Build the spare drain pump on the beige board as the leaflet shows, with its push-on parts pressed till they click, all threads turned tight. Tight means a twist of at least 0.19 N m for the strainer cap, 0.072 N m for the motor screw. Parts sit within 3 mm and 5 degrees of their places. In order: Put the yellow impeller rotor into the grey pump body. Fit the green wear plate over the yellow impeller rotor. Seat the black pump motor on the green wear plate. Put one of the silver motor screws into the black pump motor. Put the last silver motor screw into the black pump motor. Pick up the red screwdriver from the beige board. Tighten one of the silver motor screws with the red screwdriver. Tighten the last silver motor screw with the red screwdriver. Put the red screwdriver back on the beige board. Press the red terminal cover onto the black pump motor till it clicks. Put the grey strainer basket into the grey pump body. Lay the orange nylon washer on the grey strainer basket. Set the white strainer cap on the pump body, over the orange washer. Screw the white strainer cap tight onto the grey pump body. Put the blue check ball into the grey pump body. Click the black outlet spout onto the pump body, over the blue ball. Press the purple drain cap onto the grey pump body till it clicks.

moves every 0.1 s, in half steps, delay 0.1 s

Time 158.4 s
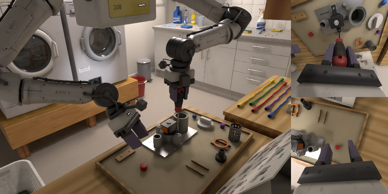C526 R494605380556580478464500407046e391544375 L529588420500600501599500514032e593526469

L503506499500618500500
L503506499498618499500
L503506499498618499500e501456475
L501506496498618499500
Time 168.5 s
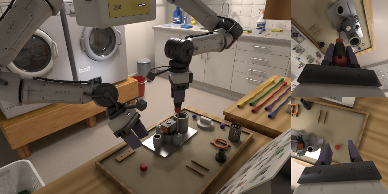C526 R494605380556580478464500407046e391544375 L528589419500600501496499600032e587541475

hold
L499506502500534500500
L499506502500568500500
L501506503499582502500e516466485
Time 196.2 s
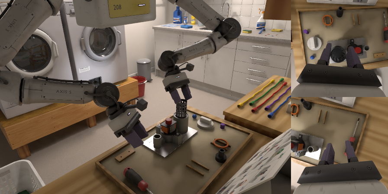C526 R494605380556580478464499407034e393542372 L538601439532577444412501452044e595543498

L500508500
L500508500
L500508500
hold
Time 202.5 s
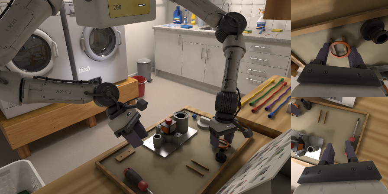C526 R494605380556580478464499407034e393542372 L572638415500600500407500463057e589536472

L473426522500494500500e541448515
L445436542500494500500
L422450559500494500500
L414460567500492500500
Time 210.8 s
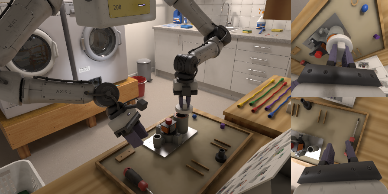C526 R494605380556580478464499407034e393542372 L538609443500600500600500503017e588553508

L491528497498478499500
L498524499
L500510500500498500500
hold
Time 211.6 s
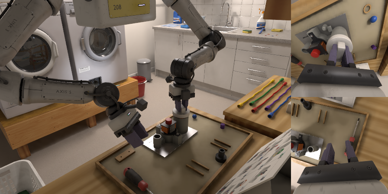C526 R494605380556580478464499407034e393542372 L536613443500600500597500524017e583558509

L498510499
L500506500
hold
L500500500498500499500
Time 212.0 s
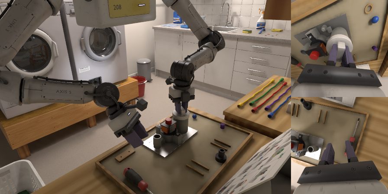C526 R494605380556580478464499407034e393542372 L536615442500600500597500524017e583558509

hold
hold
L500500500498546499500e519480483
L500500500498594499500
L500500500498614499500
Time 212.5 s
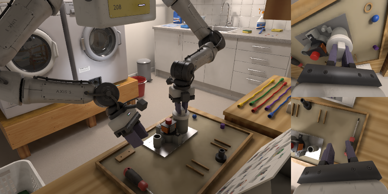C526 R494605380556580478464499407034e393542372 L536615443500600500600500503017e586555506

L500500500498614499500
L500500500498614499500
L500500500498614499500e529456455
L500500500499614497500
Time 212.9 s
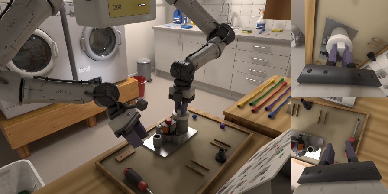C526 R494605380556580478464499407034e393542372 L536615442500600500569500428017e592546497

L500500500499614497500
L500500500499614497500
L500500500499614497500
L500500500499614497500
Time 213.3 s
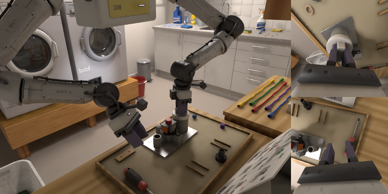C526 R494605380556580478464499407034e393542372 L536615442500600500494500400017e596537488

L500500500499614497500e507450445
L499500502499614497500
L499500502499614497500
L499500502499614497500e496476469
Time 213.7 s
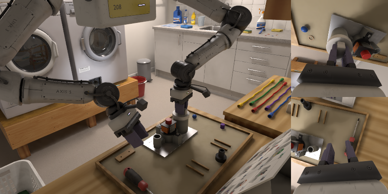C526 R494605380556580478464499407034e393542372 L536616442500600500422500437017e597527476

L499500502499606497500e498496493
L499500502499568497500
hold
L500500500498504499500
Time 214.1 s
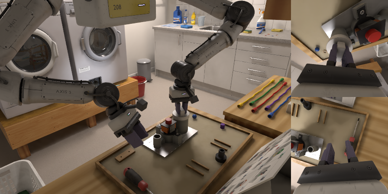C526 R494605380556580478464499407034e393542372 L536616442500600500400500491017e597525475

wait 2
L499500502499500497540
L499500502499500497540
L499500502498498499540
L500500500498498499540
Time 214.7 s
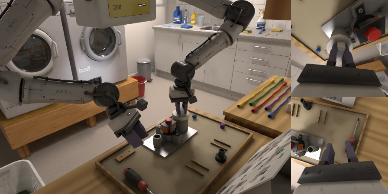C526 R494605380556580478464499407034e393542372 L536616442500600500400500494017e597525474

L500500500498498499540
L501500498498500499535
hold
hold
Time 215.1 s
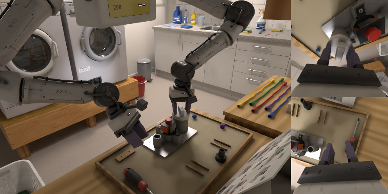C526 R494605380556580478464499407034e393542372 L536616442500600499400500494054e597525475

hold
hold
L500500500500492500500
L500500500500456500500
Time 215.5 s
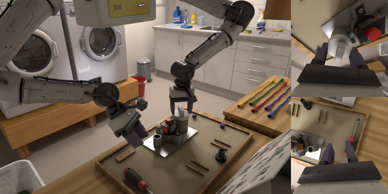C526 R494605380556580478464499407034e393542372 L536616442500600499400500492062e597526475

L500500500500416500500
L499500502500396500500
L499500502500392500500
L500500500499392502500
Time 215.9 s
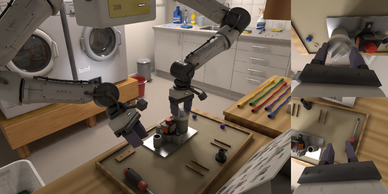C526 R494605380556580478464499407034e393542372 L536616443501600499428500431062e597534484

L500500500499392502500
L500500500500392500500
L500500500500394500500
L500502500500394500500
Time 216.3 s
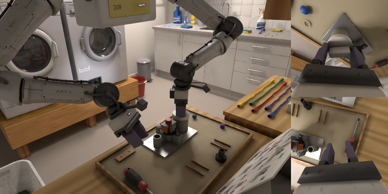C526 R494605380556580478464499407034e393542372 L536616442500600500498500400062e594544494

L500502500498392499500
L500500500498392499500
L500500500500392500500
L500500500499392502500
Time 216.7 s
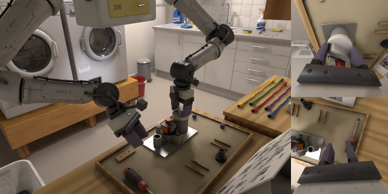C526 R494605380556580478464499407034e393542372 L536616443500600499562499421062e590550501

L500500500500392500500e469534533
L499500502500392500500
L498500499498400499500
L497502501498436499500
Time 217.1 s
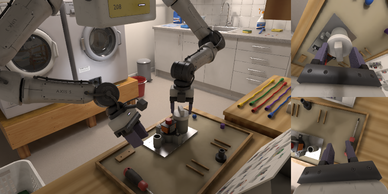C526 R494605380556580478464499407034e393542372 L536616443500600500600500496062e581560510

L500500500500476500500
hold
hold
L498500499500502500460
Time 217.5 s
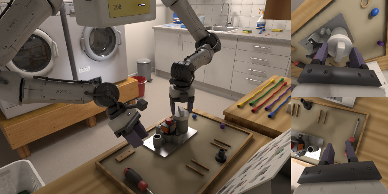C526 R494605380556580478464499407034e393542372 L536616443500600500600500507062e579561511

L500500500500500500460
L500500500500500500460
hold
hold
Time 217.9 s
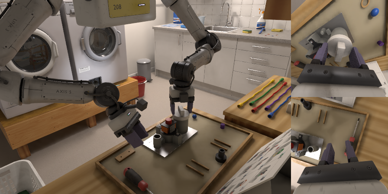C526 R494605380556580478464499407034e393542372 L536616443500600500600500507053e579561511

L500500500500500500460
L500500500500500500460
L500500500500500500465
hold
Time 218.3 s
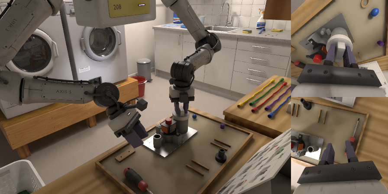C526 R494605380556580478464499407034e393542372 L536616443500600500600500507022e579561511

hold
hold
hold
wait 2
L500500500500544500500
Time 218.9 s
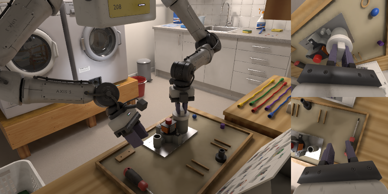C526 R494605380556580478464499407034e393542372 L536616443500600500600500507017e579561511

L500500500500588500500
L500500500500606500500e541460462
L500500500500606500500
L498500499500608500500
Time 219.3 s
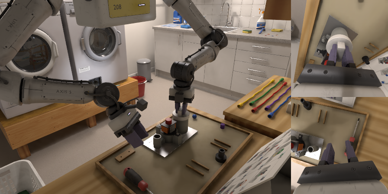C526 R494605380556580478464499407034e393542372 L536616443500600499586500450017e585556507

L498500499501608498500
L498500499501608498500
L498500499501608498500
L498500499501608498500
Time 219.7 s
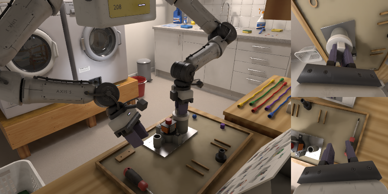C526 R495605380556580478464499407034e393542372 L536616442500600499516499401017e592546497

L498500499501608498500e519456452
L497500501499608497500
L497500501499608497500
L499500502499608497500
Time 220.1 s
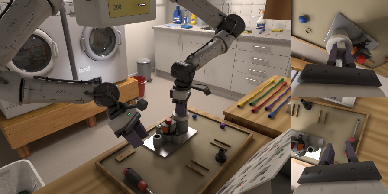C526 R494605380556580478464499407034e393542372 L536616442500600499442499419017e596537487

L499502502501608498500
L499502502499608497500
L499500502499602497500
L499500502499564497500
